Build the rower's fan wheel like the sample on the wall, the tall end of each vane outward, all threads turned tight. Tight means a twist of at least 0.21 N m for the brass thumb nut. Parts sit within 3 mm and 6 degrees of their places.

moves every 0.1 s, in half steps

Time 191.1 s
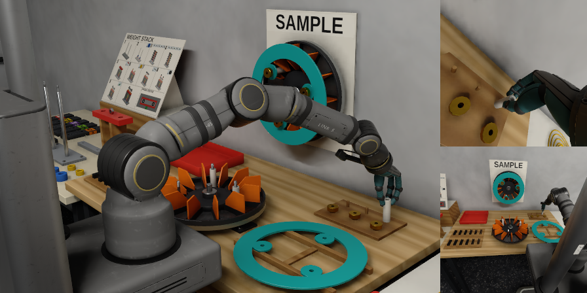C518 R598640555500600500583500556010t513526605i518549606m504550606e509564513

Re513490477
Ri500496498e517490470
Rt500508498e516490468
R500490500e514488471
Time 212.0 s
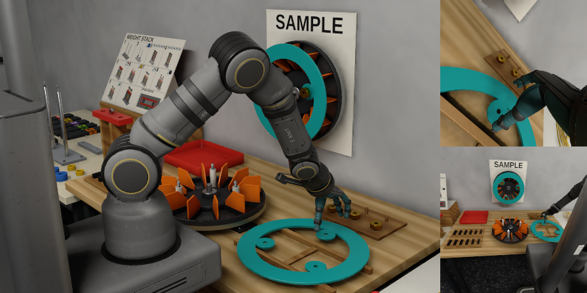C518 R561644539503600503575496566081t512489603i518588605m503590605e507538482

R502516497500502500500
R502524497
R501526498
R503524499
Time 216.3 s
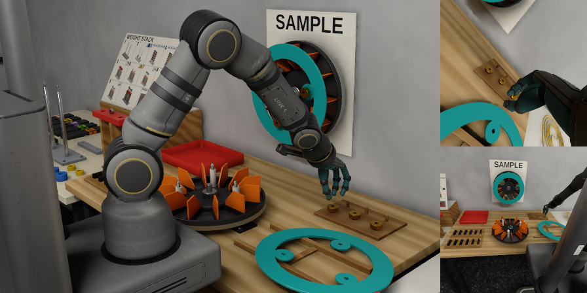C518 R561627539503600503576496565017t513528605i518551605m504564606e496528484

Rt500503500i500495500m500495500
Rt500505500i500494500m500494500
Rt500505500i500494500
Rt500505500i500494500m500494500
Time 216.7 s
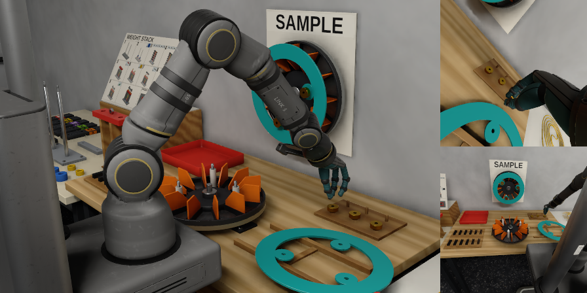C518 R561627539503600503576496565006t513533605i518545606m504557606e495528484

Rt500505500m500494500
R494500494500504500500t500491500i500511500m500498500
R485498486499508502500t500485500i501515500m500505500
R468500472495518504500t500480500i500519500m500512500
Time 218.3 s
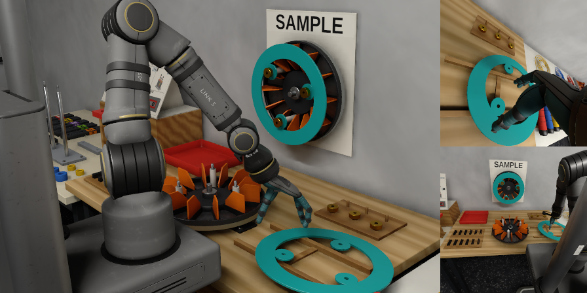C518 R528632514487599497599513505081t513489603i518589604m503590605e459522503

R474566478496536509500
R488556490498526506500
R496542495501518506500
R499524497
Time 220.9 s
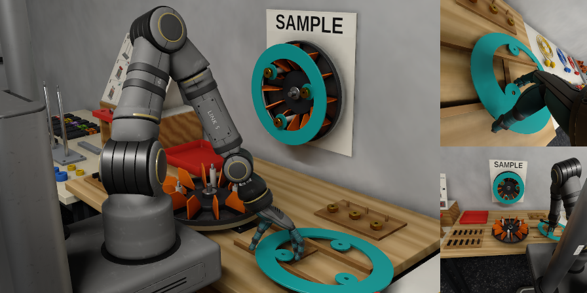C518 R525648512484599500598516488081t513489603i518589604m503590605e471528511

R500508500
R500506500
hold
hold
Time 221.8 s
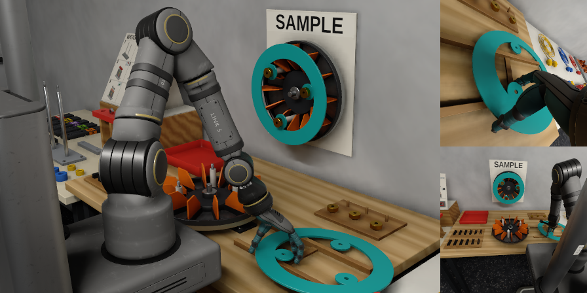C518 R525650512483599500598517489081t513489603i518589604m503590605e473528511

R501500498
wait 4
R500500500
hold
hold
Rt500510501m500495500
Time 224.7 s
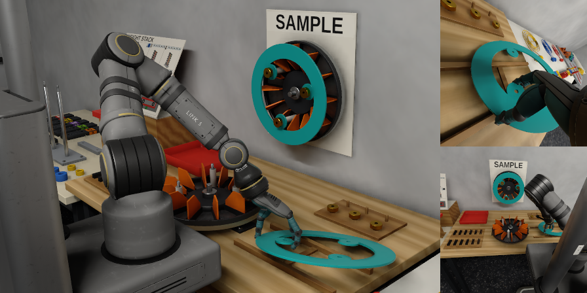C518 R526643518491600503593509465073t512499605i520586605m502583605e447541526

Re478522512
R502498501499502497500
R501498498
hold
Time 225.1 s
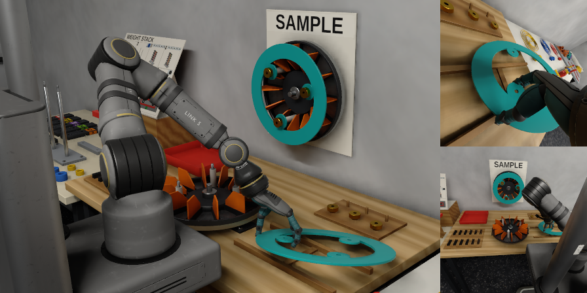C518 R526643519492600503593509464073t512499605i519586605m502583605e444543527

hold
R499498504502500497500
R495496511508500496500
R490494522512500493500
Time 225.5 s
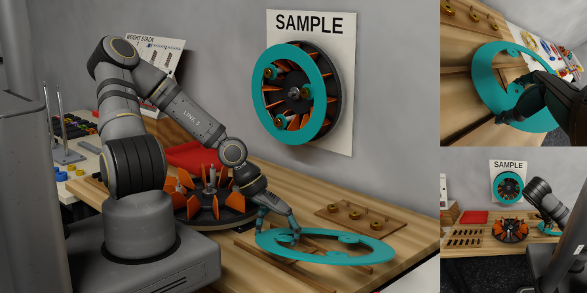C518 R526642520493600505593508464073t512499605i519586605m502583605e444543527

R486492529515500491500
R483492537518500490500t503538495i496480503m504487500
R482492538521500490500
R482492538521500490500
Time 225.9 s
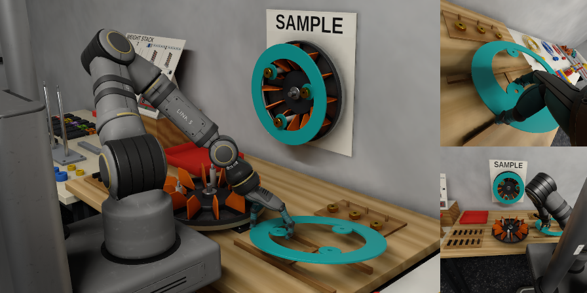C518 R523641526498599516593508465073t513499605i519586605m502583605e443539523

R484492535520500492500
R486492532517500492500
R488494526514500493500
R495496516
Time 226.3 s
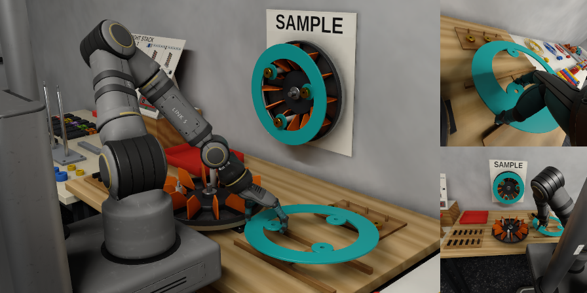C518 R520640532502597525594507465073t513499605i519586605m502583605e444534519

hold
hold
Ri495480503
hold
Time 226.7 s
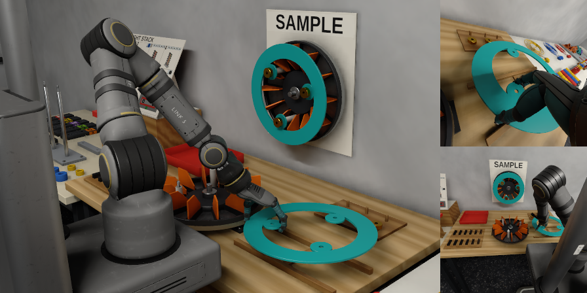C518 R520640532502596527594507465073t513499605i518586605m502583605e445533518

hold
hold
hold
R501500498
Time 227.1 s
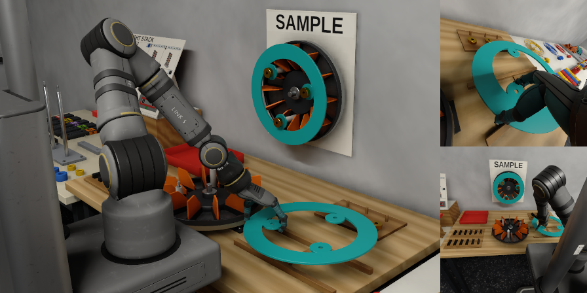C518 R520640532502596527594507465073t513499605i518586605m502583605e445533518

hold
hold
hold
hold
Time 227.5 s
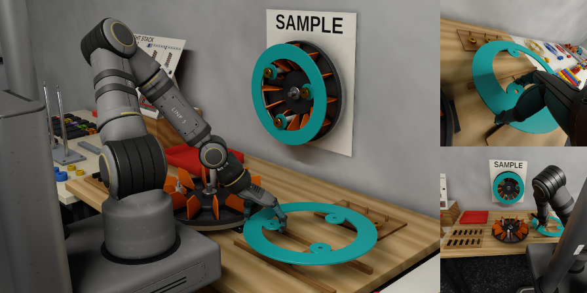C518 R520640532502596526594507465073t513499605i518586605m502583605e445533518

Rt501538495m505486500
R504500498
hold
hold
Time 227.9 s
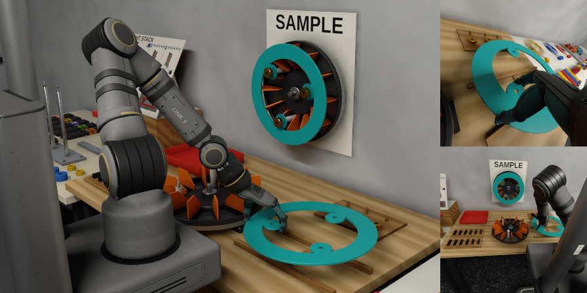C518 R520640532502596526594507465073t513499605i518586605m503583605e445533518

hold
hold
hold
R501498498
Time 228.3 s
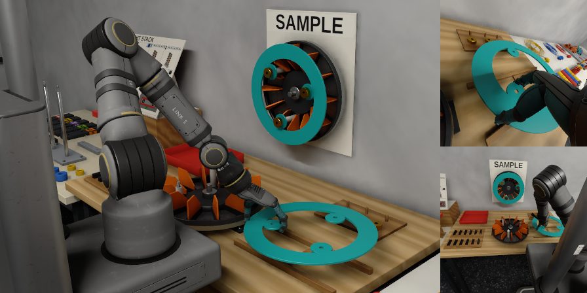C518 R520640532502596526594507465073t513499604i518586605m503583605e445533518

R501492498e497496491
R501482498e495488482
R503460499e488478468
R502440501e477472451
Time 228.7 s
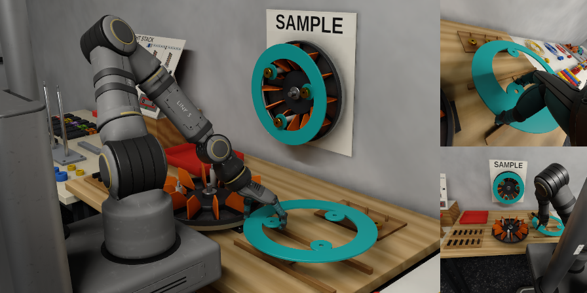C518 R520638533502596527594508466073t513499604i518586605m503584605e445532516

R496418507499492497500e468462429
R487410513499484497500e465460415
R469426530499476497500e463470421
R453444543498472499500e462482434
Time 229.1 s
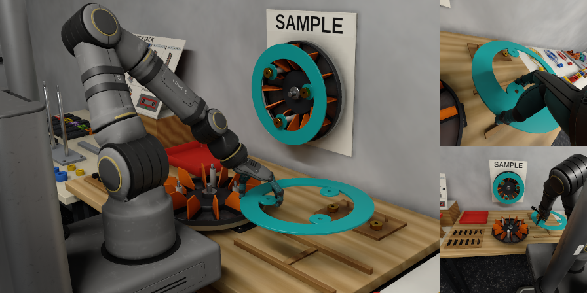C518 R517624535500596527596507474073t513499604i518586605m503584605e440525504

R441464557498470499500i495481503e463494451
R434478564498470499500e467500466
R430490566500470500500e472504477
R428496565501470498500
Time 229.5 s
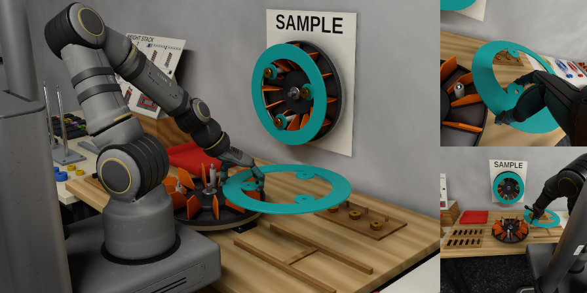C518 R506621546495596526599507491073t513499604i517587605m503584606e435524497

R427498564501468498500
R426500562501468498500e492498483
R423500559500470500500e502494482
R422500557500470500500e505492484
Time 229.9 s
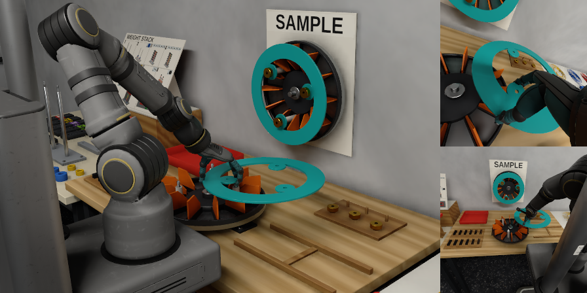C518 R493621556491596525599507508073t513499604i517587605m503584606e433524494

R420498555500470500500e502496487
R418498552500470500500e499498490
R418498549501470498500
R417498546501470498500
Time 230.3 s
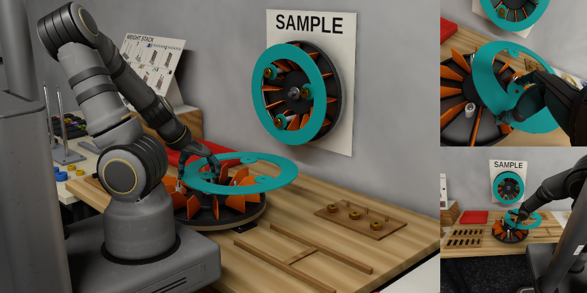C518 R479621564487596523597507525073t513499604i517587605m503584606e433524492

R417498546501470498500e498500496
R419500543500470500500e503500499
R433506537500474500500
R448514528500478500500
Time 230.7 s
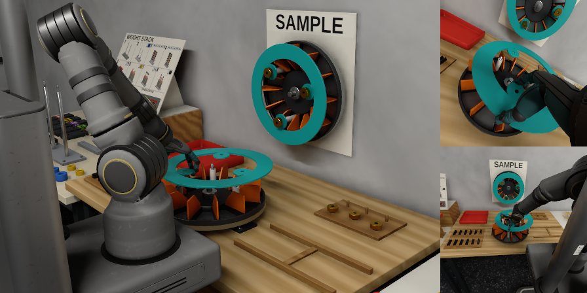C518 R466622571484596521591507540073t513499604i517587605m503584606e433524492

R467518517
R486518507500492500500
R496512502
hold
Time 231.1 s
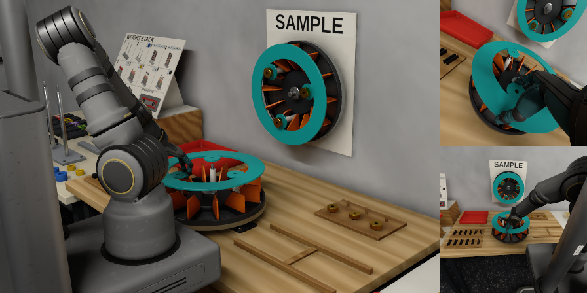C518 R463625573482596520589507544073t513499604i517587605m503584606e431525494

R503500499503498499500
hold
hold
hold
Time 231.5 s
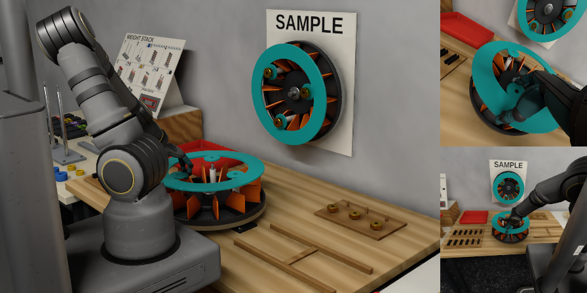C518 R463625573482596520589507545073t513499604i517587605m503584606e431525494

Re508496503
hold
Re523490505
R503500499
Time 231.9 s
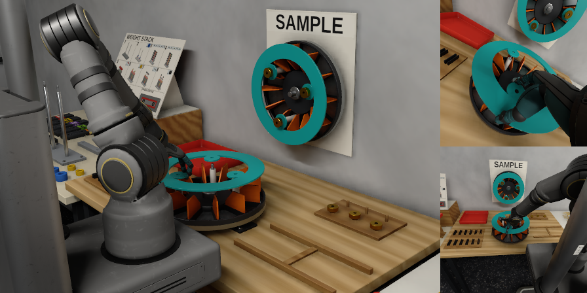C518 R463625573482596520589507545073t513499604i517587605m503584606e433524495

R503504499503502499500e513498506
R503510502504502498500t501538495i496482503e495506508
R502514501e486512510
R502516501e479514510
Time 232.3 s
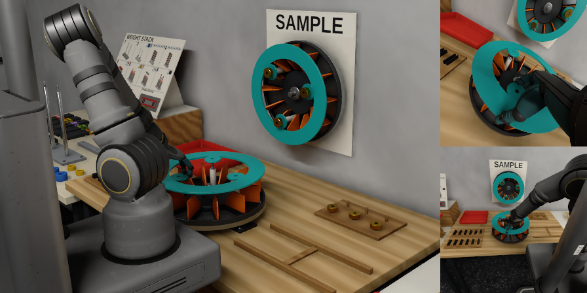C518 R463627573483596522589506545073t512499604i517587605m503584606e434524496

R503514499e479514510
R503514499
R503512499
R503514499
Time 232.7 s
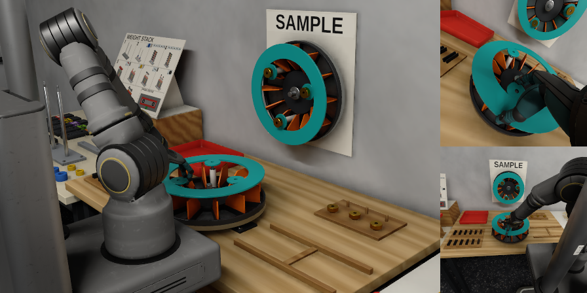C518 R463629573483596522589506544073t512499604i517587605m503584606e431526498

R503514499500500500500
R503514499
R503512499
R503508499
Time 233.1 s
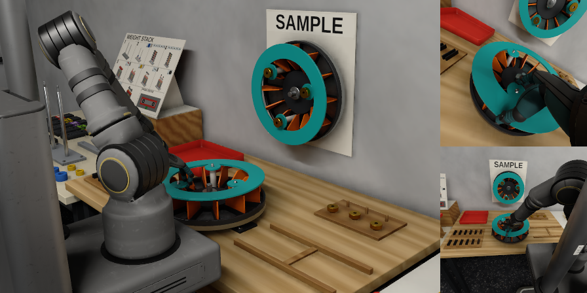C518 R463632573482596522589507544073t512499604i517587605m503584606e430528500

R503504499
hold
hold
R503500499500500500500t501532497i497484503m503487500
Rt500514501i498494502m502495501
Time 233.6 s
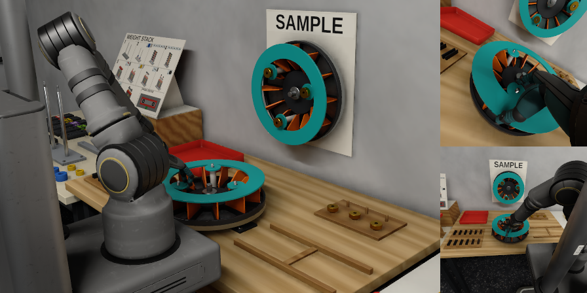C518 R463632573482596522589507544073t512499604i517587605m503584606e429528500

Rt500499500i500501500m500501500
Rt500499500m500501500
R503500499t500499500i500501500m500501500
Rt500499500m501502500
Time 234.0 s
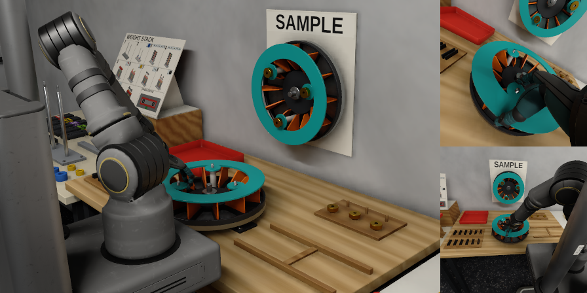C518 R463632573482596521589507544079t512496604i518589604m503586606e430528500

Rt500498500m501503500
Rt500493499m501504500
Rt501493499m500502500
Rt501496499
Ri500501500
hold
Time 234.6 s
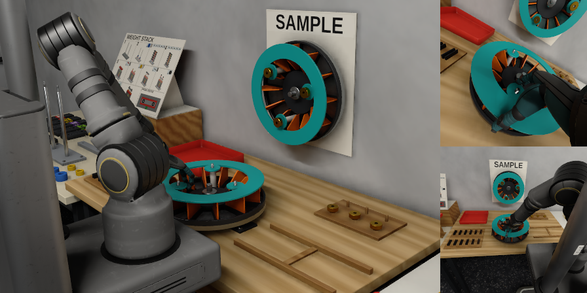C518 R463632573482596522589507544081t513489603i518588604m504589606e429528500

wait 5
R504498501
R506496502
R506488502
R504480501
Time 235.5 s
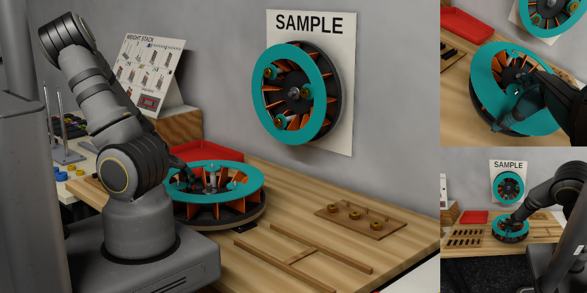C518 R463632573482596522589507544081t513489603i518589604m504589606e430528500

R503470499
R503464499
R503460499
R503462499
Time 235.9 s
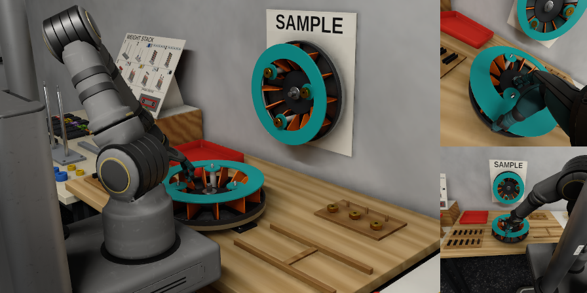C518 R464628573482596522589507544081t513489603i518589604m504589606e434525497

R503472499
R503484499
hold
hold
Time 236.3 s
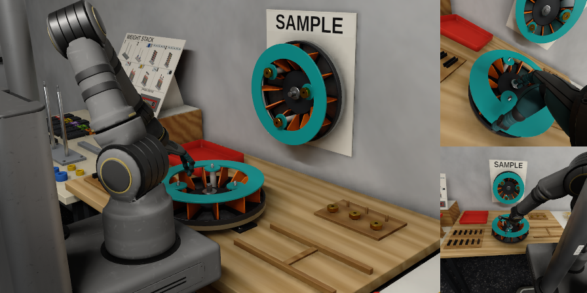C518 R464623573482596522589507544081t513489603i518589604m504589606e436523494

hold
hold
hold
R503498499
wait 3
R503496499t500502501i500498501
R512484500500498500500t500512501i500492501m500494499
R527472499498496499500t500517502i500486501m500489500
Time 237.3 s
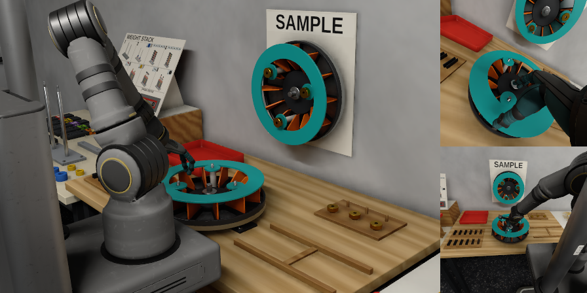C518 R464623573482596522589507545081t513492604i518586605m504588606e437522494

R563470498497494498500i500489500m500489500
R602480498493492496500t500511500m500488500
R631490497492488495500t500509500i500494499m500488500
R645496497493488493500t500503500i500496500m500490500
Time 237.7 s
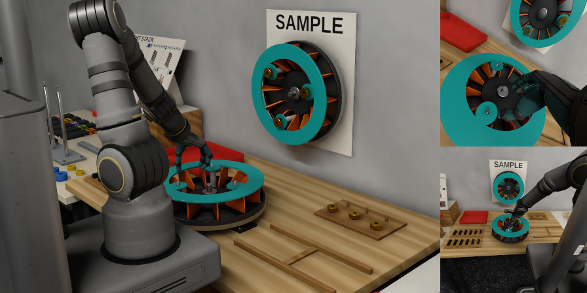C518 R480619573483597517587506549049t513510605i518572605m504571606e446520494

R648498497493488493500t500503500i500495500m500495500
R648498497494488491500i500495500m500497500
R649498495494488491500t500507499i500495500m500497499
R650498493494488491500t499500500i500499500m500499500
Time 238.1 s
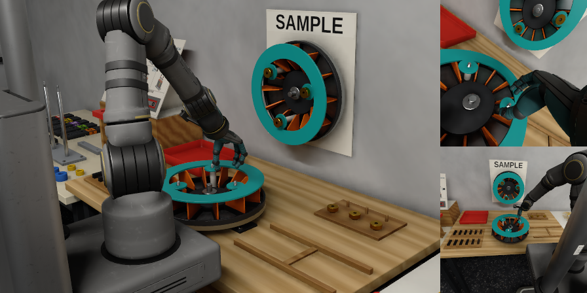C518 R503619573487598512583504555040t513514605i518567605m504566605e457520499

R650498493493488493500t500508499i500494499m500497499
R650498493493488493500t500498500i500500499m500501500
R650498493494488494500i500501500
R650500493496488492500
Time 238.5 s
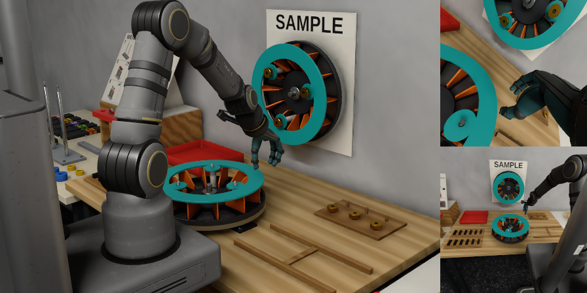C518 R527619572490599507580504561040t513513604i518566605m504566605e473523501

R649502492496488492500
R648508494495488489500
R645520495495488489500
R638536495495488489500
